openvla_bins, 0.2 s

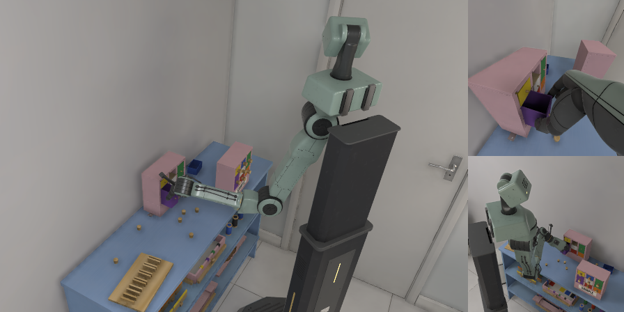R -272 168 1891, -53 52 67, 47 -47 74, 29, tips 20 23 149, 20 88 150, 8 54 76, -13 52 67. Base. Camera 1375, 8 -82 -57

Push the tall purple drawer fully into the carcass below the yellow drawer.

125 127 129 128 128 128 30 128 128 128 128 128 128 128 128 128 128 128 128 128 128 128
